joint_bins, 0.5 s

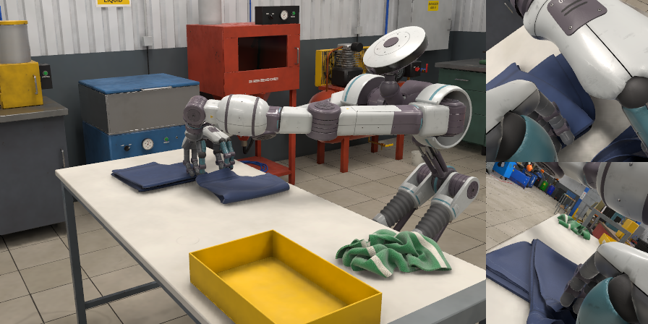R joints 97 52 -44 85 119 -84 -63, 773 -268 56, -2 32 -95, 0 95 32, 37, tips 21 29 153, 29 86 154, 6 87 155. L joints 130 -16 -80 27 99 -81 -48, 884 -277 53, -1 26 -97, 0 97 26, 35, tips 22 -30 153, 30 -86 154, 6 -85 154. Torso joints 238. Base. Camera 1753 1447 658, -50 -81 -29, -85 53 -1

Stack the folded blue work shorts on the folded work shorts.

140 130 121 129 111 115 136 80 128 128 128 128 128 128 128 128 128 125 132 139 135 133 138 128 76 128 128 128 128 128 128 128 128 128 128 128 128 128
